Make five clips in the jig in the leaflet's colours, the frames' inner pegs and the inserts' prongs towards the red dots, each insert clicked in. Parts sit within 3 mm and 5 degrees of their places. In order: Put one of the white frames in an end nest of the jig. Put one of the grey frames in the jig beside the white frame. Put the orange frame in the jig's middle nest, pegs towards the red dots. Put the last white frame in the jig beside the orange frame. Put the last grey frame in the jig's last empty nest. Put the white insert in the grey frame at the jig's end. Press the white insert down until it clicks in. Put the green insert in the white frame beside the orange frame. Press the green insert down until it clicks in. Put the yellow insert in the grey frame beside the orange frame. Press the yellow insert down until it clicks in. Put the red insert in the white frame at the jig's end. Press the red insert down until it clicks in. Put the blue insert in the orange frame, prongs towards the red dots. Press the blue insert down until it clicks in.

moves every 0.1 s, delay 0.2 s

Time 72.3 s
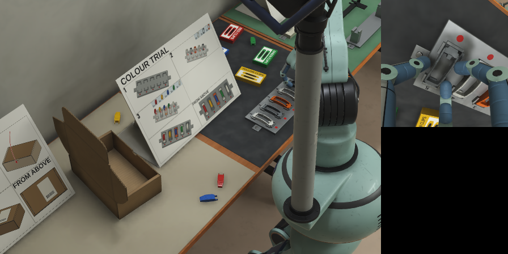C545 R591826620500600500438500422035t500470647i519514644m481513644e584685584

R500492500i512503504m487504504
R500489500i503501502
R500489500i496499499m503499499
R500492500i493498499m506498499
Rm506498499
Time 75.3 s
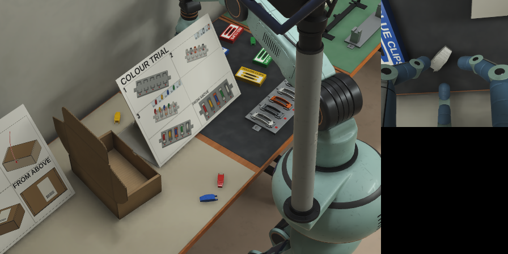C545 R500823661500600500404500470043t500470647i526514647m474515647e541726593

R501500500
R502502501499504500500
R502504502498507500500
R502505502498508499500
R502505501499508499500
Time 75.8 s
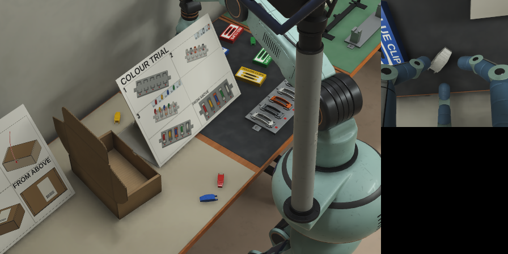C545 R500824662500600499403499476043t500470647i526514647m474515647e541727594

R502505501
R501505501
R500506500
R500506500
R500506500
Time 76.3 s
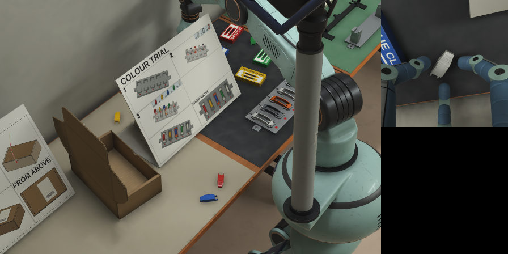C545 R501827662500600498402500482043t500470647i526514647m474515647e541730595

R500506500
R500506500
R500500500
R501499499m499501500
hold
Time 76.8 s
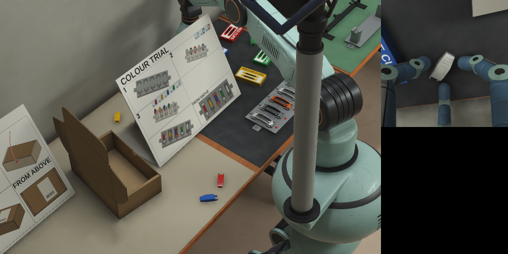C545 R501828662500600498402500482043t500470647i526514647m475514647e541731595

hold
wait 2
Rt500506500i495497500m504498501
Rm504498501
Rt500506500i495497500m504497500
Rt500506500i495497500m505497500
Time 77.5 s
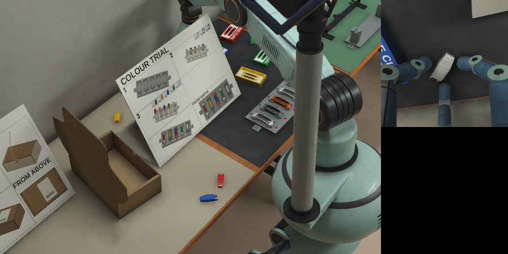C545 R501828662500600498402500482037t500474647i522513647m476514647e541731595

Rt500506500i495497500m506497500
Rt500506500i494497500m505497500
Rt500501499i494497499m506497499
Rt500503498i496497498m504497498
Rt500507497i493495496m507495496
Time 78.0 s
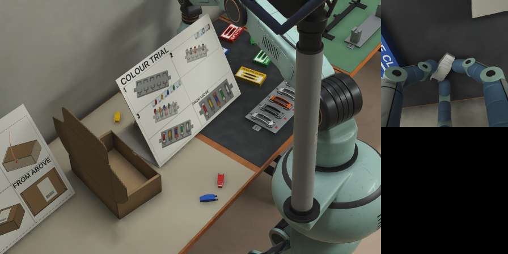C545 R501828662500600498402500482024t500480647i516510648m482511647e541731595

Rt500508497i494495496m504496497
Rt500508497i495495497
Ri496494497
Ri497493497m501497499
hold
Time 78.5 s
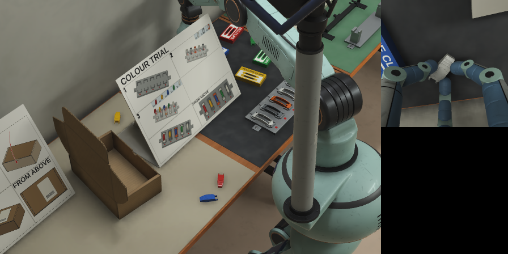C545 R501828662500600498402500482020t500480647i514510646m486509645e541731595

hold
R501488501
R506477502500502500500
R521471506500509500500i498493498m500496500
R537472508500516500500
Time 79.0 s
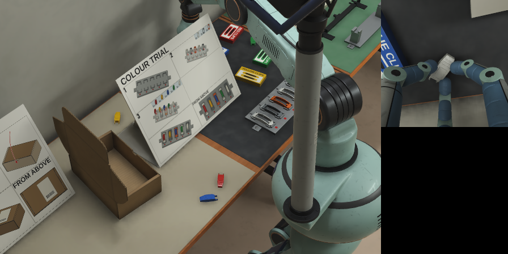C545 R502823662500600498401500484020t500480647i514509646m486510645e542727594

R547475506500524500500
R552479500500530500500
R552484492500533499500
R552486486500535499500
R549489481500537499500
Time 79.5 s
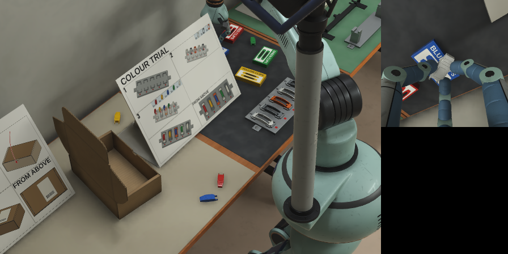C545 R527811663499600498405500530020t500480647i515509646m485509646e555708593

R547491478501538500500
R545494475500539500500
R545495474500540500500
R544498473500540499500
R542500472500539500500
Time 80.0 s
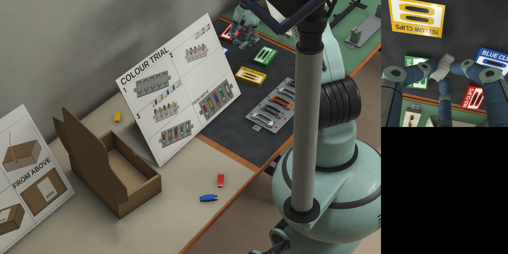C545 R552807651498600500449499586020t500480647i515509646m485509646e567690585

R542503471499539500500
R541507470499538500500
R542512470500538500500
R542516470500536500500
R540520471499533500500
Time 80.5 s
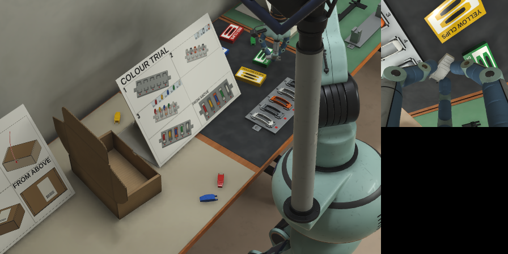C545 R573809637498600501512499599020t500480647i515509646m485509646e575682580

R537524472499529500500
R528521479500520500500
R518516487500513500500
R509509493500506500500
hold
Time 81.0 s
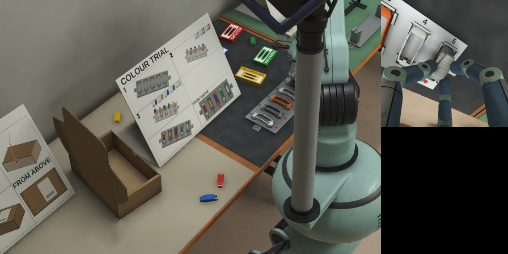C545 R593820623498600502561500579020t500480647i515509646m485509646e585682581

hold
hold
R499502501499499499500
R498504501
R498505501499499499500
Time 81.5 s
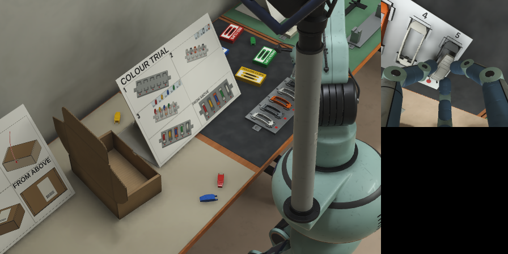C545 R593821623498600502562500578020t500480647i515509646m485509646e585682582

R499505500
R500503500
hold
hold
hold
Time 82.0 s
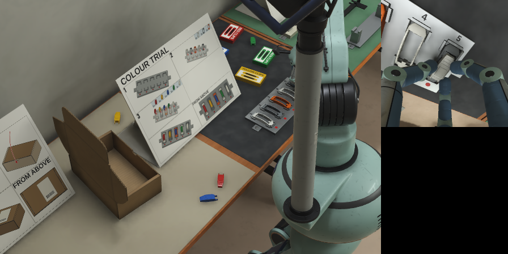C545 R593823623499600501561500579020t500480647i515509646m485509646e585684583

Rt500504498i499497499m500498499
Rt500501500i499500500m501500500
Rt500498500i502501500m498501500
Rt500496500i504502500m496502500
Rt500495499i506503500m494503500
hold
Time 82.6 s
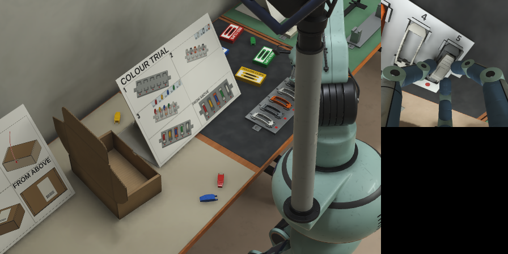C545 R593823623499600501561500579024t500478647i516510646m484511646e585684583

Rt500499500m496501501
Ri502500500
R500497500
R500492500
R500488499
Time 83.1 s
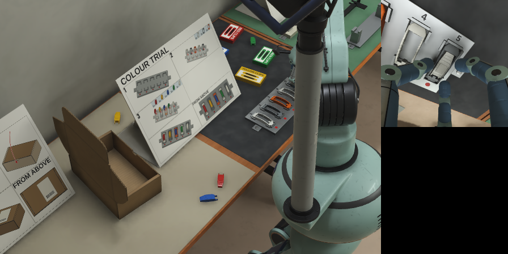C545 R593823623499600501561500579034t500475647i521512646m479512647e585684583

R499488497501500501500
R498492497
R499497498
hold
hold
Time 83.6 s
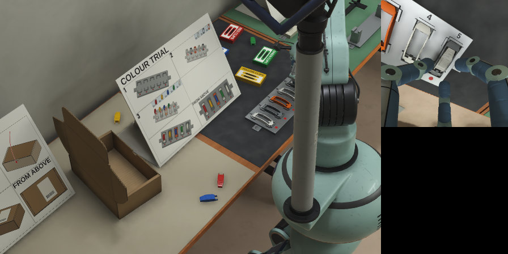C545 R592818622498600502561500579034t500475647i522512646m479512647e585680579

Rt500506500i496498500m504497500
R500501501
R500503501t500506500i496498500m505497500
R500504500t500506500i496498500m505498500
R500504500t500506500i496498500m505498500
R500504500t500506500i496498500m505497500
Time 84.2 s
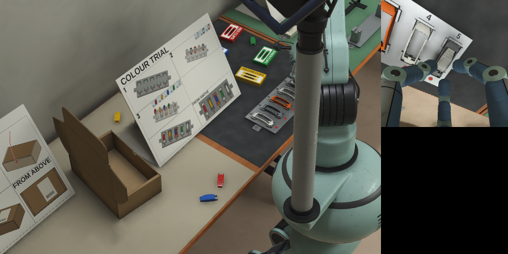C545 R592819622498600502561500579023t500481647i518510646m483510647e585681580

R500503500t500506500i496498500m505497500
R500503500t500506500i496498500m505497500
R500504499t500506500i496497500m505497500
R500504500t500506500i496497500m505497500
R500504500i496497500m505497500
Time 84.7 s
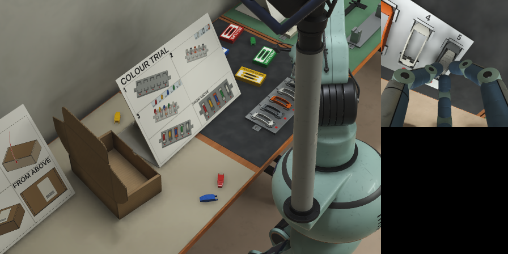C545 R592821622498600502561500579007t500491647i512507647m490506647e585682582

R500504500i495498500m505497499
R500505500t500502499i495497500
R500507500i495497500
R499509500t500516490i481489487m520488486
R499510500t500528480i469482471m533481470
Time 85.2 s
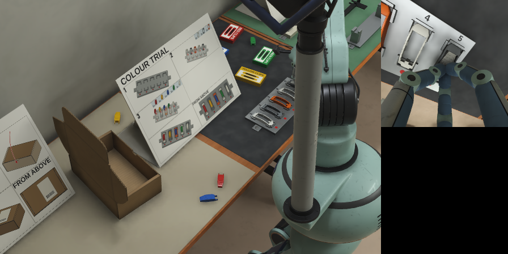C545 R592823622498600502561500579000t500494648i508505648m493504648e585683583

R500512500t500539464i458476446m544474444
R500514500t500539464i459476446m543474444
R500501501t500538465i459476447m542474445
Rt500537466m542474446
hold
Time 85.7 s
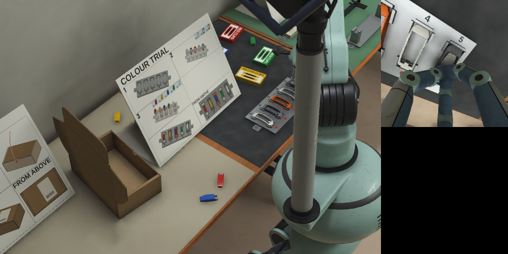C545 R592823622498600502561499579000t500496646i505504646m496504646e585684583

hold
hold
hold
R500500499
R500495499
R500490500
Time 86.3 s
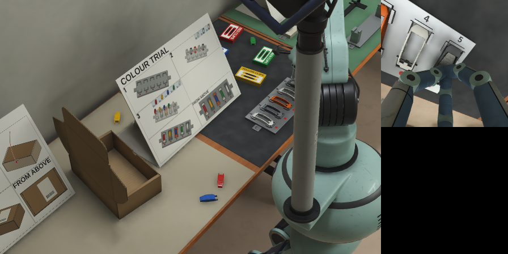C545 R592823622498600502561500579000t500497646i505504646m496505646e585683583

R501492500
hold
R500500500
hold
R499498501500499500500t500536467i460476449m542474447
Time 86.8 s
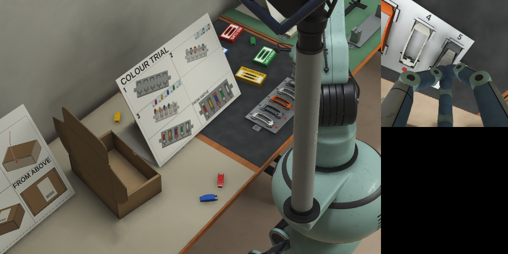C545 R592820622498600502561500579000t500497646i505504646m496505646e585681581

R498488504500496500500t500524479i470482467m532480466
R495478510500490500500t500496495i496498492m504496492
R488477524500478500500t500475501i519511501m480510501
R481482537500468499500t500474502i521513502m477514502
R478489543500462499500t500480503i519512504m480512504
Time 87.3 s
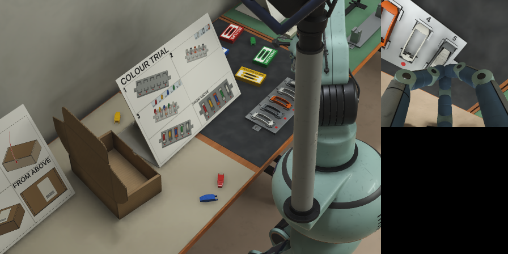C545 R590813627498600502546499589003t500489643i508504643m493504643e583679578

R477495544500458500500
R478498542500457500500i503502500m497501500
R479499540501457499500
R479500540501456500500t500501500
R479501540500456500500i500499500
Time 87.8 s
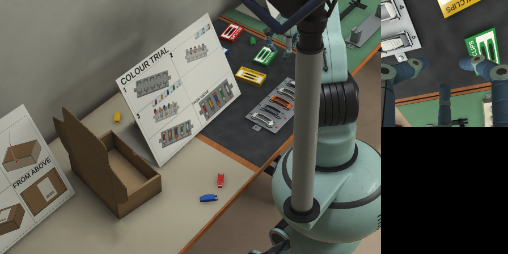C545 R578810650499600500471500596046t500469646i527516646m474516647e578688586

R479502541500456500500i499499500m501499500
R479502541501457500500t500501500
R478503541501458500500
R478506542501459500500
R479516540500461500500
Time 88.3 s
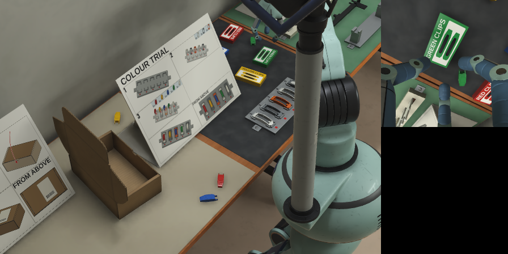C545 R566810672500600499411500545043t500470646i526515646m474515647e574705598

R482525535500467500500
R489528523501480500500
R495524510502491500500
R499513503
R500504501
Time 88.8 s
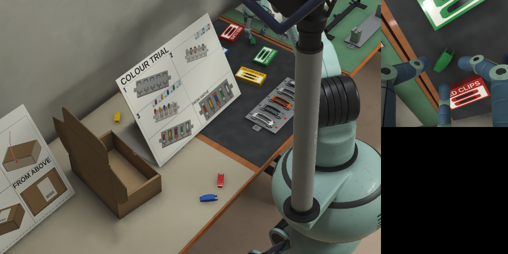C545 R558821686501600499400501498043t500470646i526515646m475515647e571728606

hold
hold
R500500500500501500500
R499502500500503500500
R498504501500504500500
R499506501500503501500
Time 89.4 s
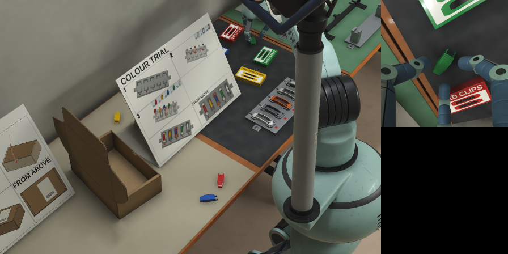C545 R558823687500600500400500498043t500470646i526515646m475515647e571731607

R500506500
R500505500
R500505500
R500506500
R500506500
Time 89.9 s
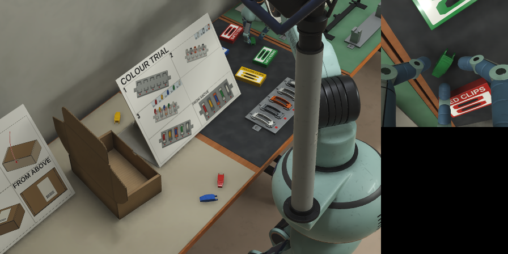C545 R558826687500600500400500502043t500470646i526515646m475515647e571733607

R500506499
R500506499
R500506500
R500500500m499500500
hold
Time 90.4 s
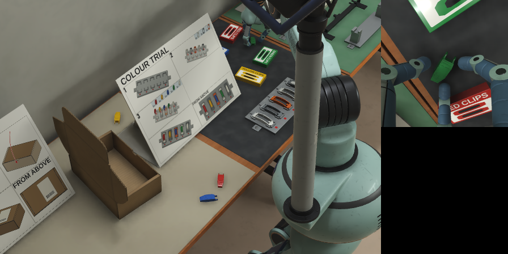C545 R558829687500600500400500502043t500470646i526515646m475514646e571735607

hold
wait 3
Rt500503500i497498500m503499500
Rt500504500i496498500m504498500
Rt500504500i496498500m504498500
Rt500504500i496498500m504498500
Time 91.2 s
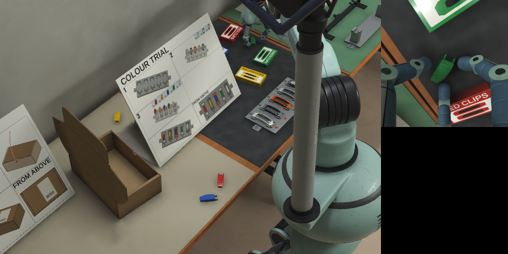C545 R558829687500600500400500502039t500473646i524514646m476514646e571734607

Rt500504500i496498500m504498500
Rt500504500i496498500m504498500
Rt500504500i496498500m504498500
Rt500504500i496498500m504498500
Rt500504500i496497500m504497500
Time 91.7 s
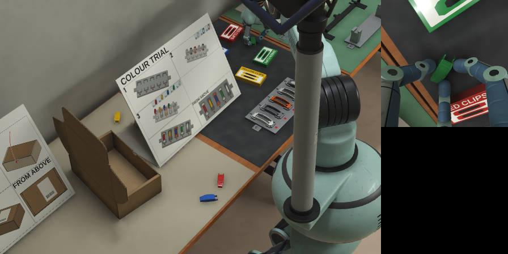C545 R558829687500600500400500502026t500479646i518511646m481511647e571734607

Rt500501500i499499500m501499500
Rt500504498i496497497m505497497
Rt500506497i494496496m507496496
Rm506496497
Rt500507498i496495499m503495499
Rt500506498i498495499
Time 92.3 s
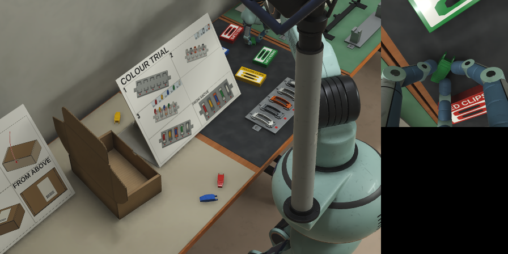C545 R558829687500600500400500502020t500480646i514510645m486510645e571734607

Ri499495499m501495499
hold
R500499500
R500490500
R500478499
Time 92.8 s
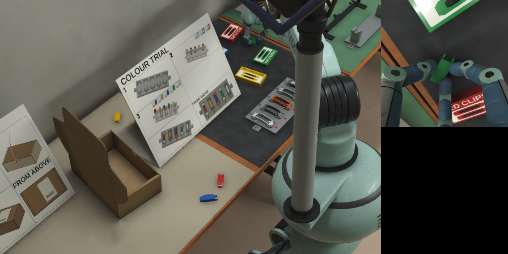C545 R558828687500600500400500502019t500480647i513509645m487509646e571734607

R503468489500496500500t500507497i500495499m500495499
R507463477500491500500
R512468464500487500500
R516478452499484499500
R517488446499481499500
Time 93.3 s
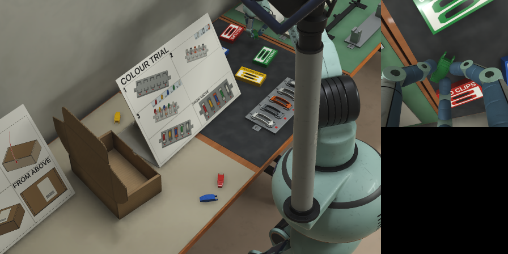C545 R560814680499600501400500493019t500480647i513509645m486509646e572712601

R518493445499480500500
R518496444499480500500
R518498444499479500500
R518500443499479500500
R518501444499480499500
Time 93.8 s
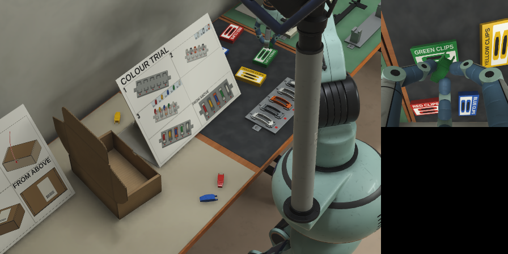C545 R569809651500600501409500458019t500480647i513509645m486509646e574687585

R519503444499481499500
R518505444499482500500
R516513450499484500500
R514522457499487500500
R509525473499492499500
